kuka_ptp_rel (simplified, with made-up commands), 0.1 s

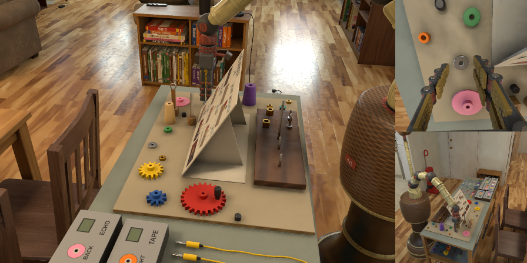R joints 40 46 21 65 0 48 -18, 582 -466 60, 0 0 -100, 38 93 0, 46. Torso joints 248. Base. Camera 886 885 751, -16 -83 -53, -98 19 0

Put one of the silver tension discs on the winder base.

PTP_REL {A1 0.00, A2 0.59, A3 0.22, A4 -0.23, A5 0.00, A6 -0.57, A7 0.00}
